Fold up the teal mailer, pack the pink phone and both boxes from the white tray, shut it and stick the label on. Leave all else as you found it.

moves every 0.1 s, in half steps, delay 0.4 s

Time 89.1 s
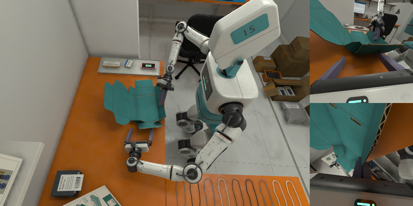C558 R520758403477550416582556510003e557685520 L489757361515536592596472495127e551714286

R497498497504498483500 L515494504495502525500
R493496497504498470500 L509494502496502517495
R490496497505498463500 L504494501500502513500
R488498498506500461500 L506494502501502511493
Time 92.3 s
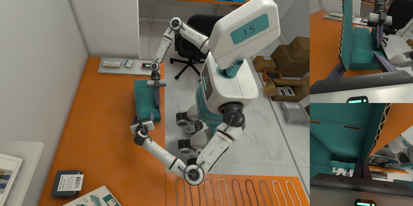C558 R516756402511560421599500513003e542669505 L492750380502560580596475516097e551704281

L502506478490464502485
L511508486487468494500
L518510494484470487467
L522512502482470488500
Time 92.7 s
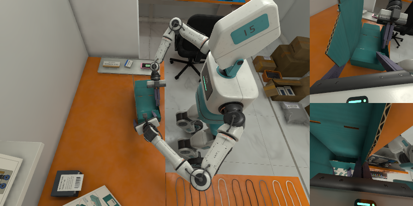C558 R516756402511560421599500514003e541670505 L492751377481567572588479542116e556699275

L523514503480470489460
L522514502478470490461e460498530
L519514502476470488474
L516514503479470491500
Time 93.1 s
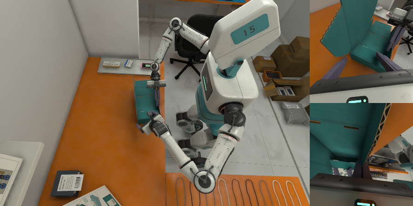C558 R516756402511560421599500514003e541670505 L494751375468573560574480565116e558696272

L516516503485470493500
L511516499488466496500
L508516496490464497503
L507518495493464497500
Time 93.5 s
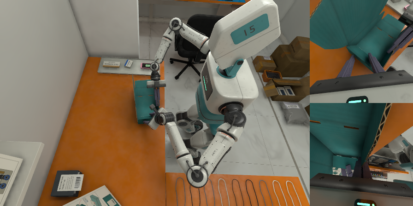C558 R516756402511560421599500513003e542670505 L499753376463584539554485583053e550696279

L507518495493464497505
L507516495491464495500
L508516493490464497507e472510547
L508516493491462498500e475510547
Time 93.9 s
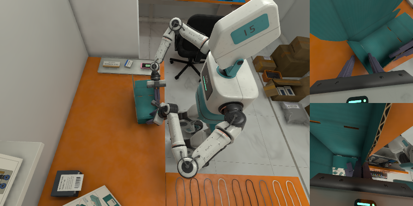C558 R516756402511560420599500514003e541670505 L501756376458588521531492595053e542699287

L507514495494466498460
L504508498494480498460
L501500498497492500460
hold
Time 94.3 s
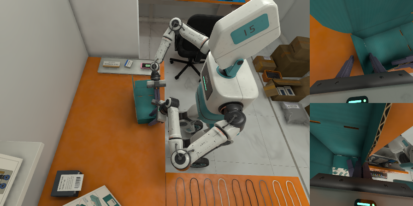C558 R516756402511560420599500514003e541670505 L503759375457590505504497600060e537702297

L498496499500502500460
L496496492498500499472
L499496494
L498494496
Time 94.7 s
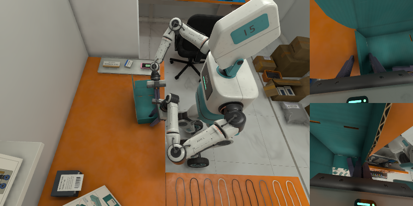C558 R516756402511559420599500514003e541670505 L504761375458590494487500599048e534704303

L499492502
hold
L500492503
hold
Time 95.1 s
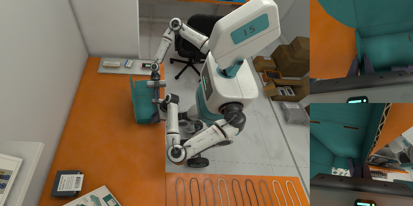C558 R516756402511559420599500514003e542670505 L504760374458591495486499599010e534703303

L500494503
hold
hold
R500506500506502499527 L500496503502502501507
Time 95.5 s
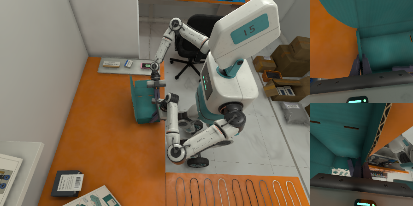C558 R516756402511559420599500513003e542670505 L504760374458591494486500599008e533703303

hold
L502496501
L503496500501500498500
L501500498
hold
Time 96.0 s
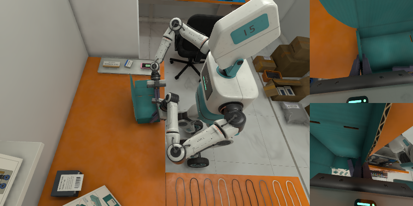C558 R516756402510559420599500513003e542670505 L503759374458590494487501599008e533703304

R501490511e511506514 L500504500
R498474532e529502534 L500508500
R495464547e540500543 L500510500
R493462551e543502542 L500510500
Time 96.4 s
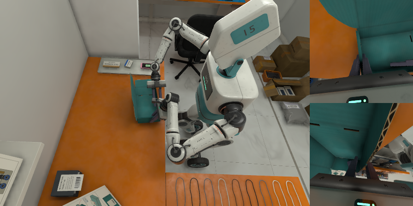C558 R516757402510560421599500512030e541669505 L504759375458591494487500599009e533703303

R493462551e544506541 L501508498
R493462551e545512539
R489470530499496507497
R483482492500492523500
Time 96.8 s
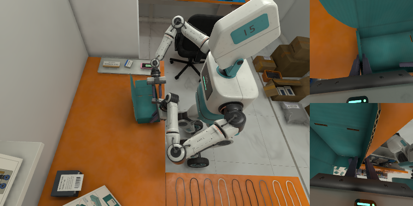C558 R515752408510561421599500512030e547669511 L503760375458591494487500599009e534703303

R478490464502488532500
R477494456501488534497
R476496457501488534500
R474498459502490535497
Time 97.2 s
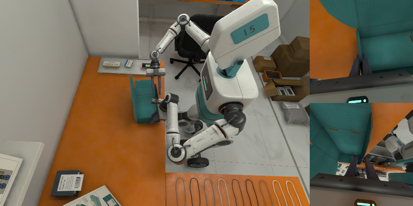C558 R513744418509561421599502513030e556671518 L503760375458591495487500599009e534703303

R476498457501490537500
R476498457499488536497
R474498459501488534500
R473496457502490535497
